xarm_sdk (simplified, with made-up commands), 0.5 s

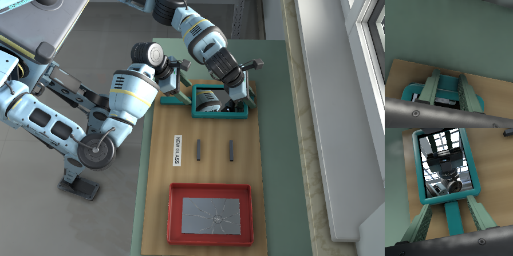R 539 13 843, 51 16 -85, 28 -96 -1, 60. L 742 69 809, 50 13 -85, 26 -96 0, 31. Base. Camera 795 -743 1900, -16 51 -85, 95 30 0
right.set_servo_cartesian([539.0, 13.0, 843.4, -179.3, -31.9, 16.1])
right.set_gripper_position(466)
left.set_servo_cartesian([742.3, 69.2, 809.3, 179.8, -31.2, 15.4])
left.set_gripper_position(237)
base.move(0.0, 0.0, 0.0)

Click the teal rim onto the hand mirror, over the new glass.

right.set_servo_cartesian([564.1, 19.2, 820.9, -179.4, -30.4, 16.1])
left.set_servo_cartesian([742.5, 69.3, 804.3, 179.8, -31.2, 15.5])
left.set_gripper_position(0)
base.move(0.1, 0.1, 0.0)
